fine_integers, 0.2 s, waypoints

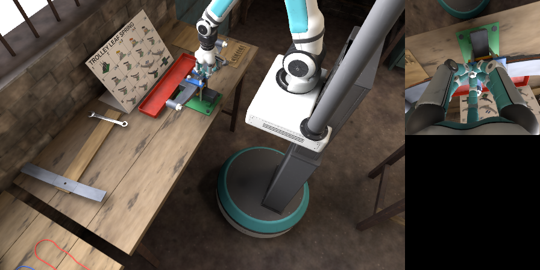R 437 -15 1017, 0 1 -100, 92 39 0, 13, tips 0 -14 145, 13 -4 145, 9 11 145, -7 13 145, -15 -5 146. Base. Camera 30 793 1923, 25 -47 -85, -88 -47 0
43653,-1494,101690,-17307,-26180,-96,1262,0,-1434,14509,1287,-432,14493,877,1065,14477,-727,1288,14503,-1493,-465,14561,0,0,0

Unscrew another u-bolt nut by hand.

43711,-1593,101713,-10988,-29440,40,48,0,-616,14048,201,-299,13888,99,240,13873,-427,88,13903,-296,134,13779,12,1,3
